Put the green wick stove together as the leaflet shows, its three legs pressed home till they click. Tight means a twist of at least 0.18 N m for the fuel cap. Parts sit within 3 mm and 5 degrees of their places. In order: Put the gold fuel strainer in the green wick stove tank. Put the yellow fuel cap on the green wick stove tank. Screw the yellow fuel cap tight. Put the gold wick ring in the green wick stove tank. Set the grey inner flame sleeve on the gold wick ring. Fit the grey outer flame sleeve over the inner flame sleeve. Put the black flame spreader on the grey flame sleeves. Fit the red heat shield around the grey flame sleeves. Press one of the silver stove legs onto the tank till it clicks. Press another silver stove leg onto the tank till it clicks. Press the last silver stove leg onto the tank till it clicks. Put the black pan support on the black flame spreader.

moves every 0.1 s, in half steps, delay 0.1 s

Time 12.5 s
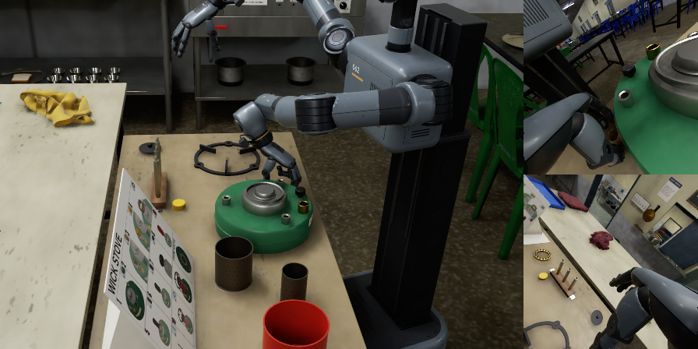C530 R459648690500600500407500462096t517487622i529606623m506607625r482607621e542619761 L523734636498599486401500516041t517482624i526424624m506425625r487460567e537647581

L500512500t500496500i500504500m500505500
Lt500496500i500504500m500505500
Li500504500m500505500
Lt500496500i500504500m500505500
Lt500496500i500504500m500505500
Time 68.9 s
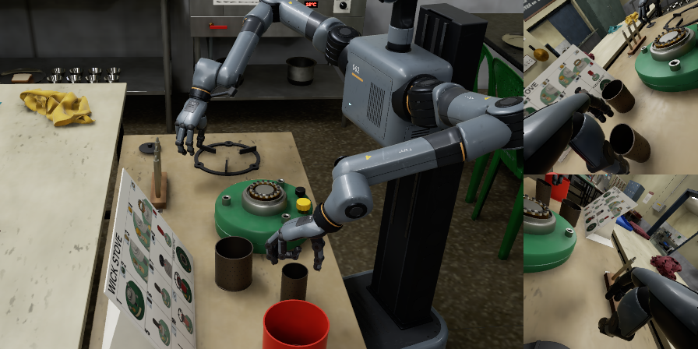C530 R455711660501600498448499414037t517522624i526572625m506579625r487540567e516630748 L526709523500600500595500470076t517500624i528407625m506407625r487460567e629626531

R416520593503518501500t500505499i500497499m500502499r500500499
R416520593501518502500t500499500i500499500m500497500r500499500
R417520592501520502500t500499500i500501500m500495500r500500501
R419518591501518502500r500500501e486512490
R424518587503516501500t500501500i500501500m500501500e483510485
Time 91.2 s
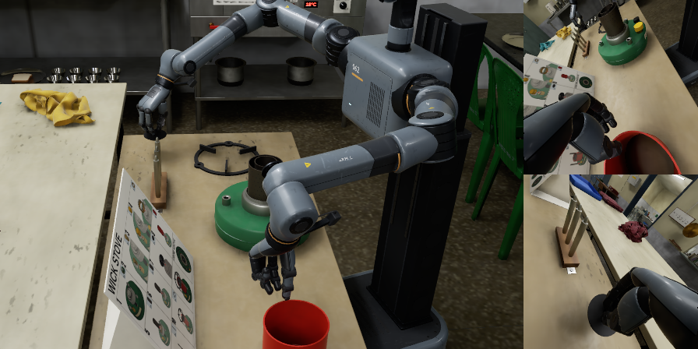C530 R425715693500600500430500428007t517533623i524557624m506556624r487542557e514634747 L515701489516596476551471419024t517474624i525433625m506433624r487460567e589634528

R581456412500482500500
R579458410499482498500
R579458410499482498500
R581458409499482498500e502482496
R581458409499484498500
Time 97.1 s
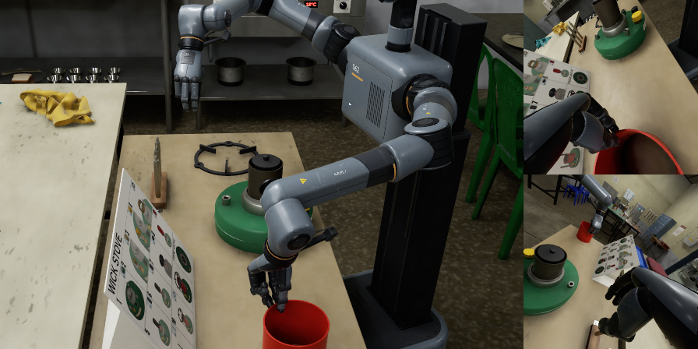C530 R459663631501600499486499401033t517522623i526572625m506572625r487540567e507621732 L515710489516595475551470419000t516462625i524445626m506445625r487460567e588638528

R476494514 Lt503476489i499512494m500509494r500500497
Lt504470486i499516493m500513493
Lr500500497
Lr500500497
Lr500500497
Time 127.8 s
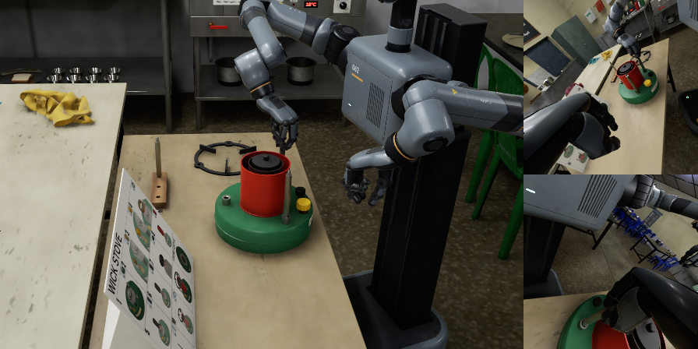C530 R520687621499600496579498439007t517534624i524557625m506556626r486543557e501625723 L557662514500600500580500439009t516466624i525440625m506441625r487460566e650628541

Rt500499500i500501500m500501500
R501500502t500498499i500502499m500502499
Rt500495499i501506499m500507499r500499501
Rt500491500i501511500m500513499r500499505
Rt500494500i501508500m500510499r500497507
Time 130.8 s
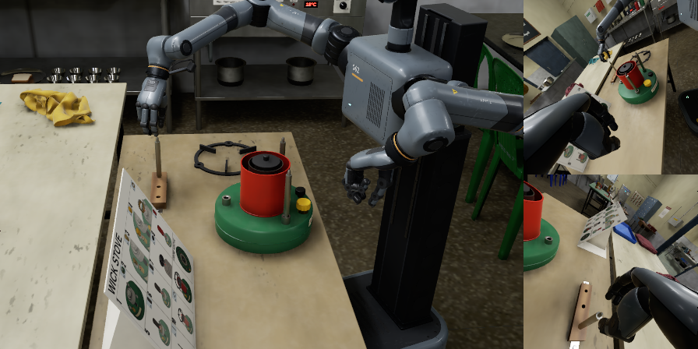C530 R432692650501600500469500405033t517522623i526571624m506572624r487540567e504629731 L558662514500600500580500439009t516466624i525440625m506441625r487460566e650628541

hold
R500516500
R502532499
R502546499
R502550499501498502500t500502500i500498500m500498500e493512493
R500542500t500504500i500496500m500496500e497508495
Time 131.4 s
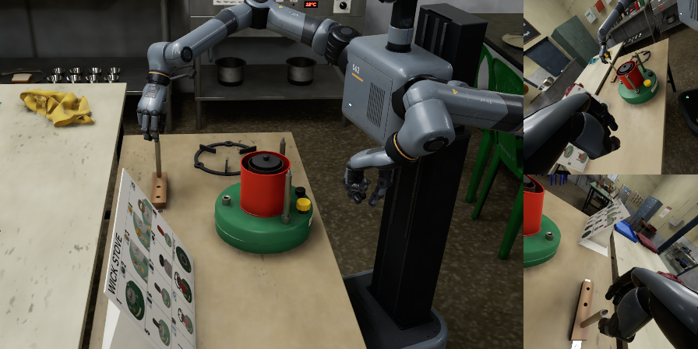C530 R432698650500600500469500405033t517522623i526571624m506572624r487540567e503632731 L558662514500600500580500439009t516466624i525440625m506441625r487460566e650628541

R500528500i500496500e498506497
R501516502t500503500i500496500m500496500
Rt500503500i500496500m500496500
R500500500i500496500m500496500
Rt500503500i500496500m500496500
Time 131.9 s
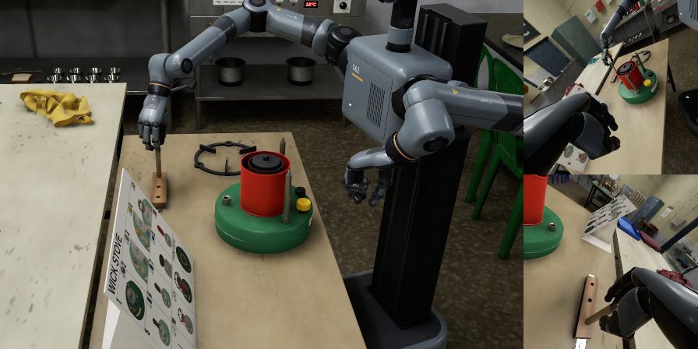C530 R432705650500600501470500405023t517527623i525566624m506566624r487540567e502633730 L558662514500600500580500439009t516466624i525440625m506441625r487460566e650628541

Rt500503500i500496500m500496500
Rt500503500i500496500m500496500
Rt500503500i500496500m500496500
Rt500503500i500495500m500496500
Rt500503500i500495500m500496500
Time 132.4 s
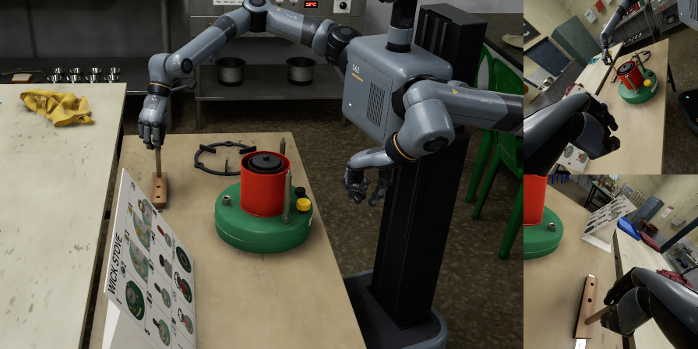C530 R432705650499600501470500405012t517531623i525560625m506560624r487540567e502633730 L558662514500600500580500439009t516466624i525440625m506441625r487460566e650628541

Rt500499500i500495500m500496500
Rt499500500i500499500m500501500
Rt500507498i500497499m500499499r500500499
Rt501514496i500496498m500497498r500500497
Rt502516495i499493497m500493497
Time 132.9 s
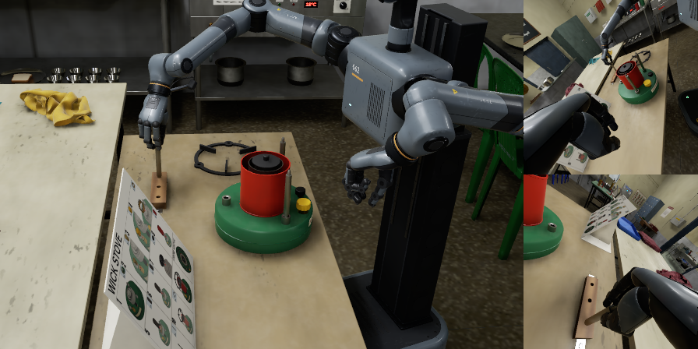C530 R432705650499600501470500405009t517531623i524556625m506558624r487540567e502633730 L558662514500600500580500439009t516466624i525440625m506441625r487460566e650628541

R500498500r500500497
R500484500i499492497m500492497r500500497
R500470500m500493497r500500497
R502458499r500500497
R508454494r500500497
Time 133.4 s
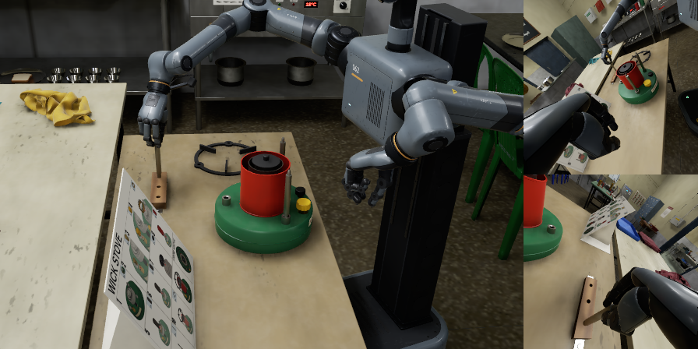C530 R432702650499600500470500405006t517534623i524556624m506557624r487540561e502632730 L557662514500600500580500439009t516466624i525440625m506441625r487460566e650628541

R528456474500498500500
R550458449500496500500r500501498
R570460429500494500500e504470492
R583458415500492500500e502466484
R589460411500492500500r500501499e499468477
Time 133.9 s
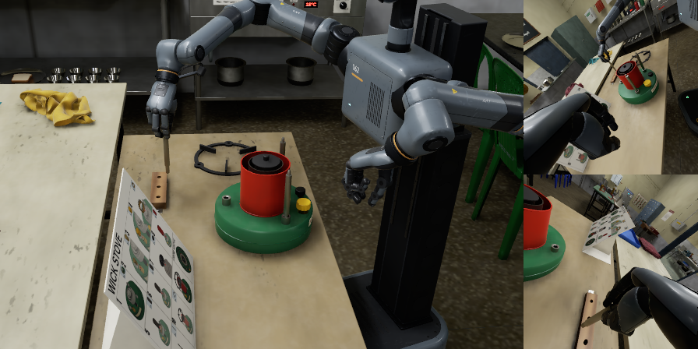C530 R441691640499600500473500404006t517534623i524556624m506557624r487541558e504627730 L557662514500600500580500439009t516466624i525440625m506441625r487460566e650628541

R591460410499492498500e497474473
R591460412499492498500e494476466
R589460411500490500500e493472457
R586462413500492500500e494472451
R584462417499492498500e494474448
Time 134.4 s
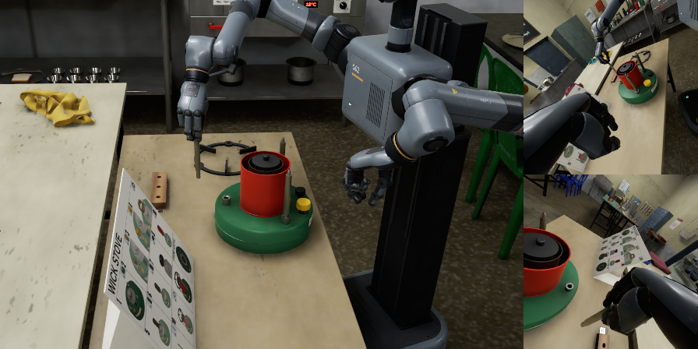C530 R466680616500600500480500402006t517534623i524556624m506557624r487542557e503619722 L557662514500600500580500439009t516466624i525440625m506441625r487460566e650628541

R573470429499494498500
R557480442500494500500
R538504463
R518522480
R508528494499498498500
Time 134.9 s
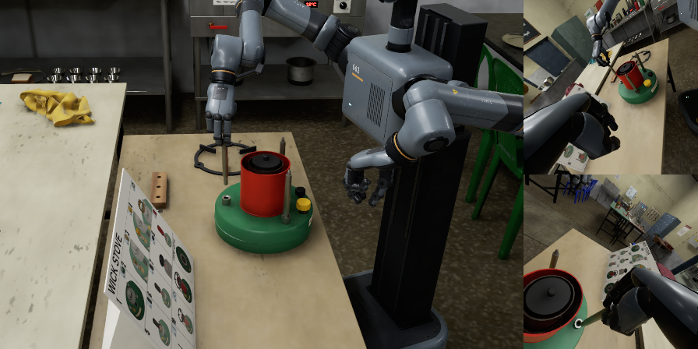C530 R483674598500600501486501401006t517534623i524556624m506557624r487542557e501614710 L558662514500600500580500439009t516466624i525440625m506441625r487460566e650628541

R503524501
R501514502
hold
R500498500
hold
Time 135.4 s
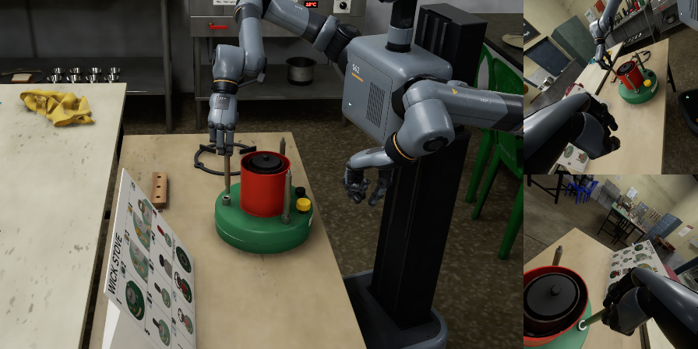C530 R484680597501600500487500401006t517534623i524556624m506557624r487542557e500616709 L557662514500600500580500439009t516466624i525440625m506441625r487460566e650628541

hold
hold
R500504500498500504500
R501508502496500505500
R503508501
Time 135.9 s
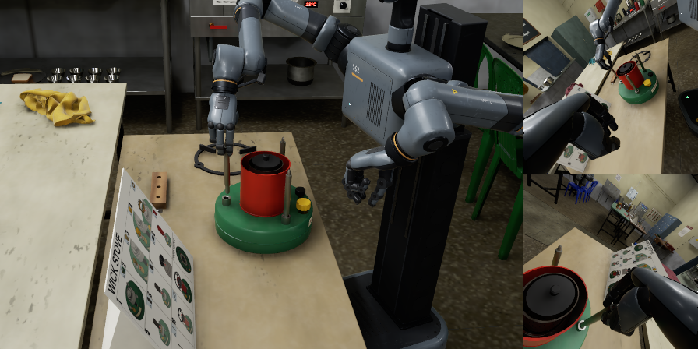C530 R484680597499600500487500401006t517534623i524556624m506557624r487542557e500616709 L558662514500600500580500439009t516466624i525440625m506441625r487460566e650628541

R501508502497500502500
R500514500e502496499
R500518500e499498496
R502518499
R501518502
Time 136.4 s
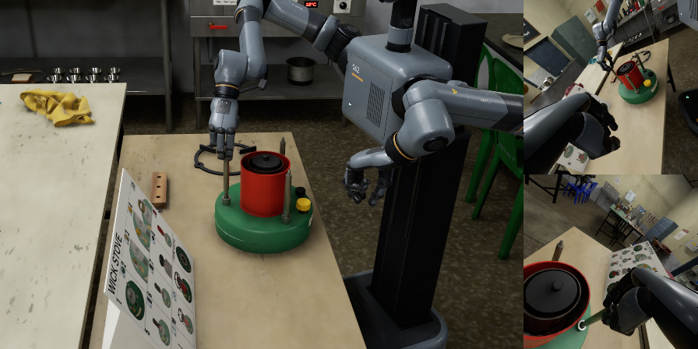C530 R484683597497600497487497401006t517534623i524556624m506557624r487542557e500616710 L558662514500600500580500439009t516466624i525440625m506441625r487460566e650628541

R500514500
R500512500
hold
hold
hold
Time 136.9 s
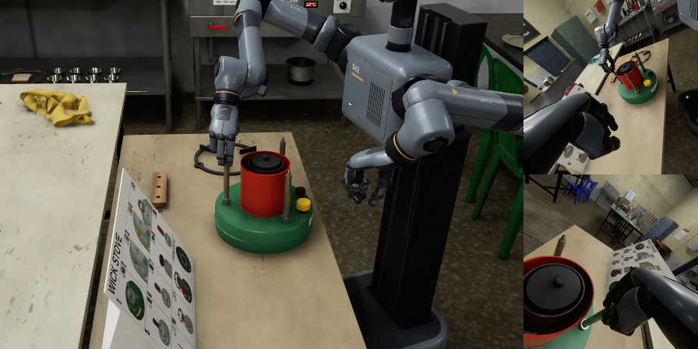C530 R484687597498600497487497401006t517534623i524556624m506557624r487542557e500618709 L558662514500600500580500439009t516466624i525440625m506441625r487460566e650628541

R498502501t503521492i499489495m500489494r500501500
R500504500t504526490i499486494m500487493
R501510502t504527489i499486494m500486493
R501514502
R499520503
R499526503
R499530503
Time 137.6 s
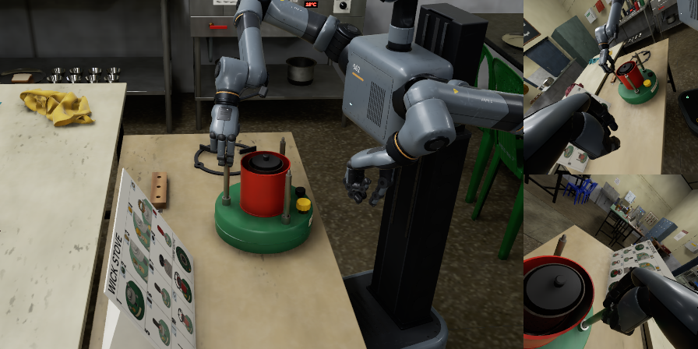C530 R484687597497600496487496401005t517535623i524555624m506556624r486543557e499618709 L558662514500600500580500439009t516466624i525440625m506441625r487460566e650628541

R499530503t503527489i499486494m500487494
hold
R498530501
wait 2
R498520501
R499508503
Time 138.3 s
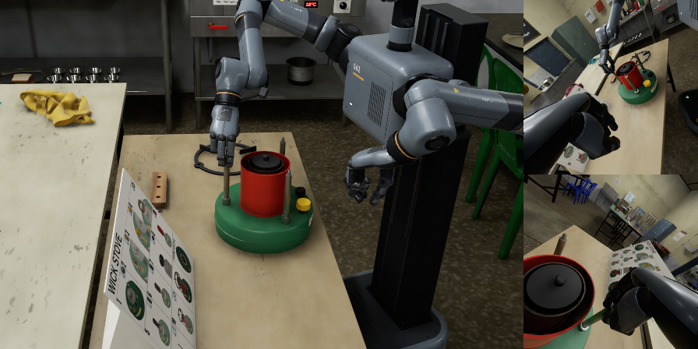C530 R484688597496600496487496401004t517535623i524555624m506556624r486543557e499619709 L558662515500600500580500439009t516466624i525440625m506441625r487460566e650628541

R498500501
R498492501
R500492500
R500492500
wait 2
Rt502520492i499489495m500490494
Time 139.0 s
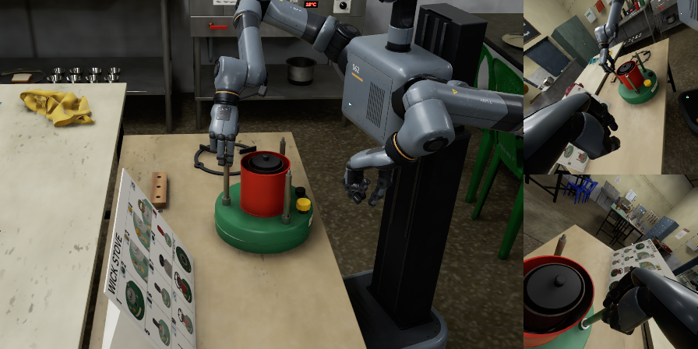C530 R484687597498600497487497401005t517535623i524556624m506557625r486543557e500618710 L557662514500600500580500439009t516466624i525440625m506441625r487460566e650628541

Rt501507498i500496499m500496499
Rt500499500i500501500m500501500
Rt500499500i500501500m500501500
Rt500499500i500502500m500502500
Rt500499500i500502500m500502500
Rt500495500i501507500m500507500r500499501
Rt500491500i501510500m500509500r500499505
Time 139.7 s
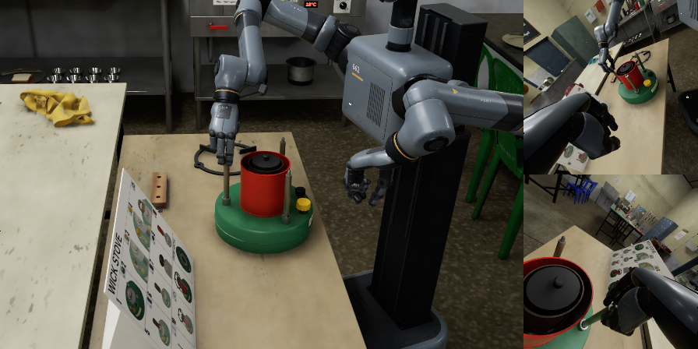C530 R484686597497600497487497401011t517532623i525559625m506560625r486543557e500618710 L558662514500600500580500439009t516466624i525440625m506441625r487460566e650628541

Rt500494500i501508500r500498506
Rt500498500r500498506
Rr500499505
hold
R500498500
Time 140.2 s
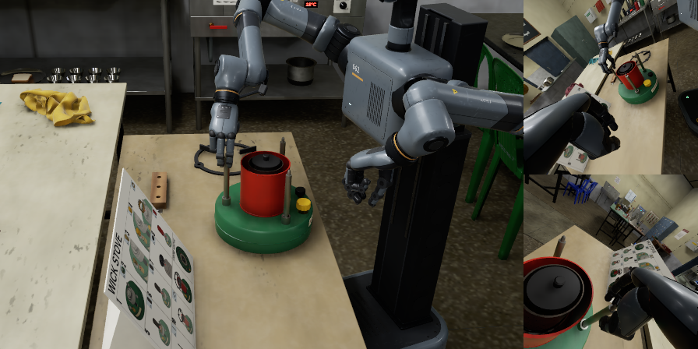C530 R484686597497600497487497401027t517525623i525568625m506568625r487540565e500618710 L558662514500600500580500439009t516466624i525440625m506441625r487460566e650628541

R500482500r500500501
R498462501t500497500i500502500m500502499e509480503
R498436508t500492500i501508500m500508499
R498424523503500501500t500487500i501513500m500513500
R496458563504500499500t500484500i502516500m500516500
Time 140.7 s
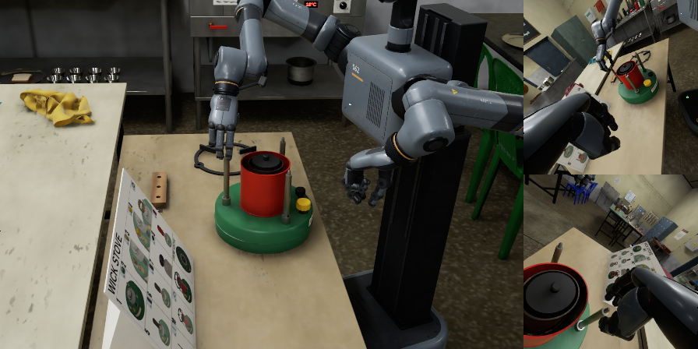C530 R484679598497600497487497401033t517522624i526571625m506571624r487540567e501615711 L557662514500600500580500439009t516466624i525440625m506441625r487460566e650628541

R494506598506500498500t500482500i502517500m500517500
R492544614508502497500t500485500i501513500m500513500e527514586
R492560617508500497500t500491500m500508500e532518582
R494566613507500496500e535522577
R494568610508500497500
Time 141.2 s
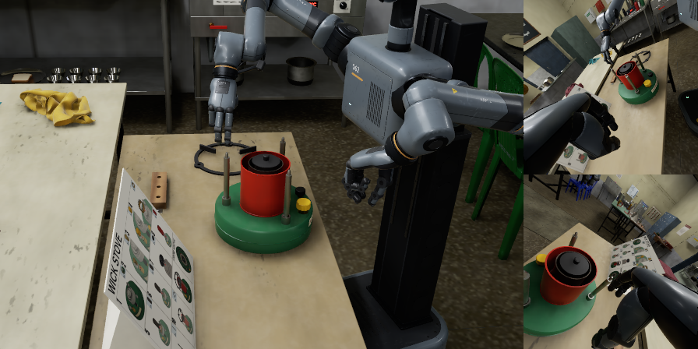C530 R482680622498600502486502401078t517499624i528594625m506594625r487540567e508616731 L557662514500600500579500439009t516466624i525440625m506441625r487460566e650628541

R494568610508500497500
R493566611508500497500
R493566611508500497500
R493568608508500497500
R494574591506500498500
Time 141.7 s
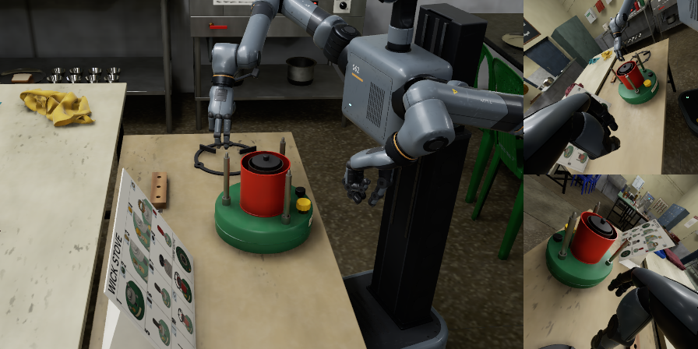C530 R480699653500600508486508401080t517498624i528594625m506595625r487540567e520623749 L558662514500600500580500439009t516466624i525440625m506441625r487460566e650628541

R494580574506500498500
R496580551
R497572528503502498500e487512495
R501554512e483506490 Le499504498
R501538504
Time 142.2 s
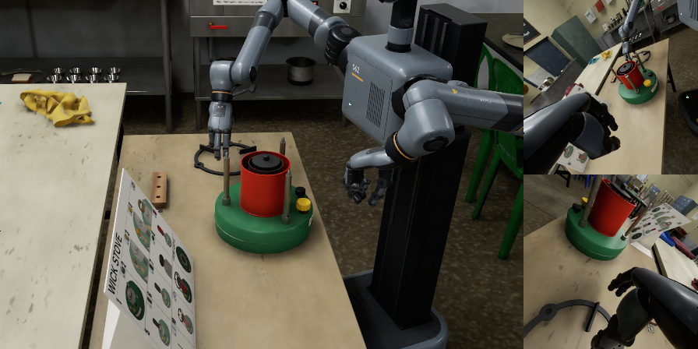C530 R479719671502599512486513402080t517498624i528594625m506595625r487540567e524627754 L557662514500600500580500439009t516466624i525440625m506441625r487460566e650628541

R500518500
hold
hold
hold
R500500500t500499500i500502500m500494499
Rt500496500i501506500m500474492
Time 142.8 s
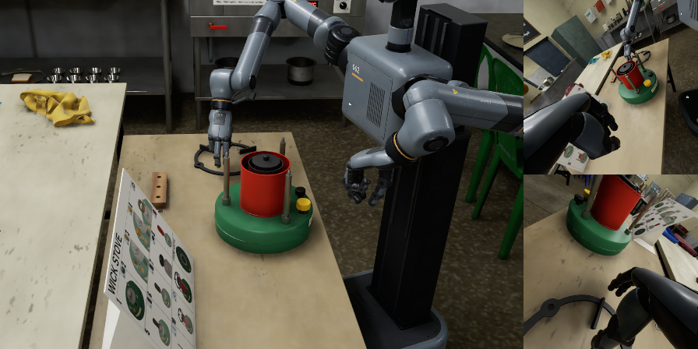C530 R479724671502599513486513402080t517498624i528594625m506595625r487540567e522628753 L558662514500600500580500439009t516466624i525440625m506441625r487460566e650629541

Rt500492499i501509499m500459475
Rt500491498i501508499m500462460
Rm500477462
hold
Rm500497491
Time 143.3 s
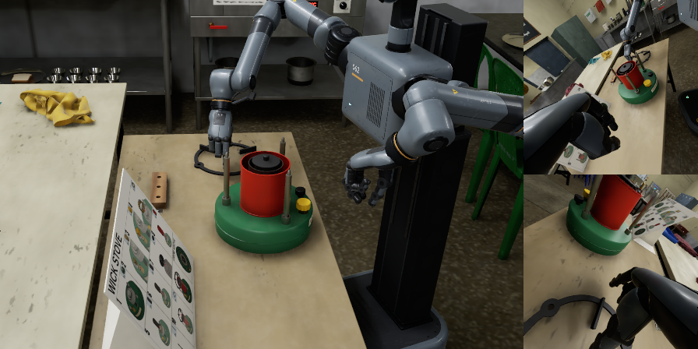C530 R479724671502599513486513402071t517489622i529605624m506547584r487540567e522628753 L558662514500600500580500439009t516466624i525440625m506441625r487460566e650629541

Rm500499497
hold
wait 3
R498506501t500507502i499495502
R498512501t500511502i499491502
R498518501i499492501
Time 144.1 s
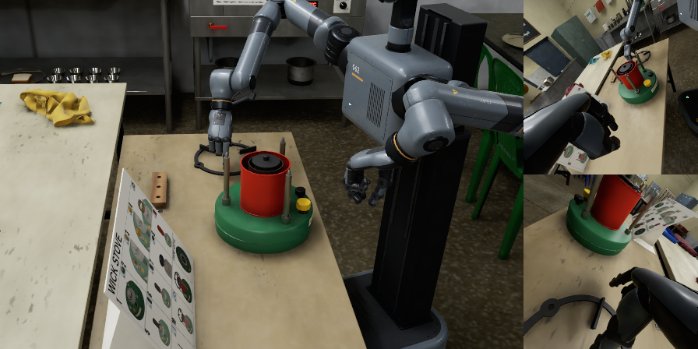C530 R479725671502599513486513402069t517489622i529604624m506544575r487540567e522628753 L558662514500600500580500439009t516466624i525440625m506441625r487460566e650629541

R498520501
R500524500501498502500i500497500
R500524500t500505501i500496501m500500499
R501526502t500501500i500499500m500500499
R501524502t500503499i500498499m500501500
